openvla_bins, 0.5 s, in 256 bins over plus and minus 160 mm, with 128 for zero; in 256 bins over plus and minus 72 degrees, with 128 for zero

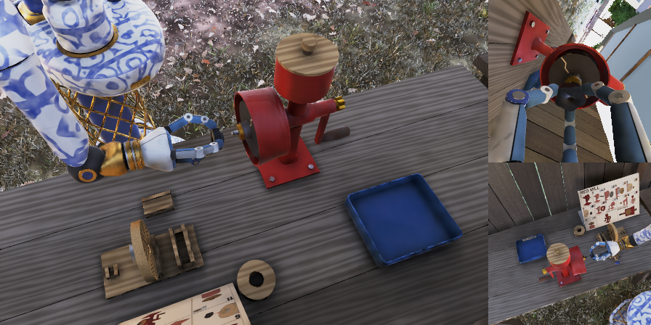R -65 -49 704, 94 -21 26, 9 -60 -80, 39, tips 0 -27 145, 24 15 146, -24 15 146. Base. Camera 734, -1 -54 -84

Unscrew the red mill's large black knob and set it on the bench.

104 138 133 119 101 147 45 128 128 128 128 128 128 128 128 128 128 128 128
